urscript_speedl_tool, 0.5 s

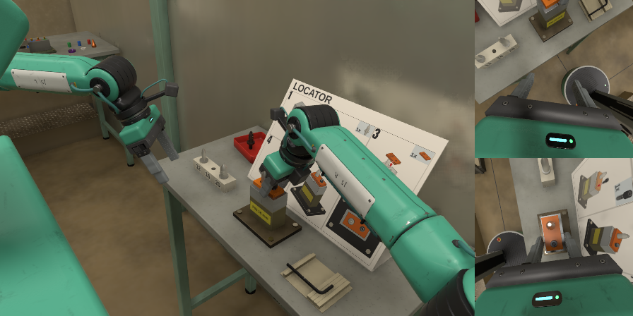R 82 475 637, -25 91 34, 80 0 60, 44. L -148 420 638, 42 91 -5, -9 -1 -100, 80. Base. Camera 1442, 0 53 85, 100 0 0

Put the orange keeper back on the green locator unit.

speedl(in_tool([0.006, 0.001, -0.029, 0.00, -0.49, 0.00]), a=5) # right
rq_move(158) # right
speedl(in_tool([0.000, 0.001, -0.001, 0.00, 0.00, 0.00]), a=5) # left
rq_move(70) # left
set_base([0.000, 0.000, 0.000])
